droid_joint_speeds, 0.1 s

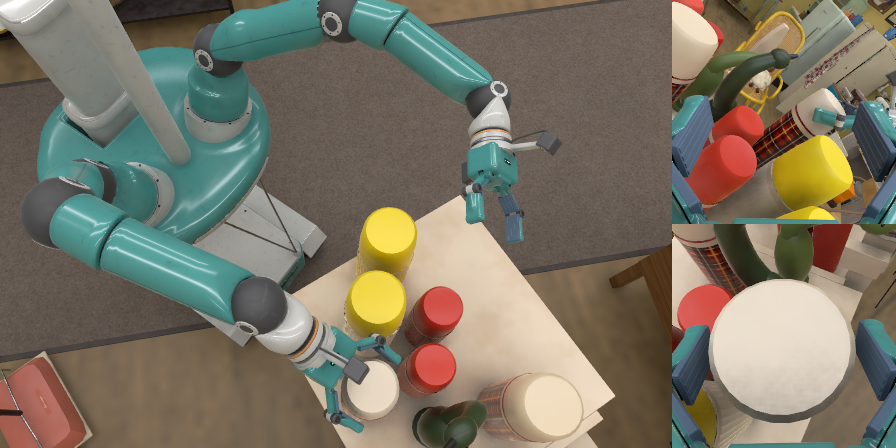R joints -9 30 75 144 -29 20, 719 -194 310, 79 5 -62, 7 -100 0, 96. L joints 3 46 55 77 58 120, 735 92 369, 53 -85 0, -61 -38 69, 96. Torso joints 522. Camera 704 -261 1094, -22 29 -93, 81 58 -1

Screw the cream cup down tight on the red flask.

[0.00, 0.00, 0.00, 0.00, 0.00, 0.00, 0.31, 0.00, 0.00, 0.00, 0.00, 0.00, 0.00, 0.00, 0.000]
